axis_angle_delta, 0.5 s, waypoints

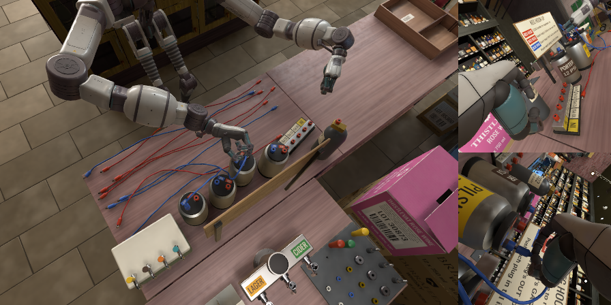R 974 -112 271, 97 -19 -12, 19 98 -1, 0, tips 25 49 134, 30 65 135, 9 56 79. L 887 428 195, 31 -35 -88, -57 67 -47, 10, tips 24 -36 133, 26 -80 135, 8 -54 93. Base. Camera 1223 -413 1184, -31 27 -91, 58 81 4

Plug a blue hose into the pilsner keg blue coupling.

right position: 0.1 0.0 -0.1; rotation: -0.37 0.89 0.26 0.2; thumb: 0.2 1.9 -1.2; index: 0.2 -1.8 -1.2; middle: 0.0 0.0 0.0
left position: 0.1 0.0 0.0; gripper: 1.0; thumb: 0.0 0.0 -0.1; index: 0.0 0.0 0.0; middle: 0.0 0.0 0.0
base: 0.0 0.0 0.0
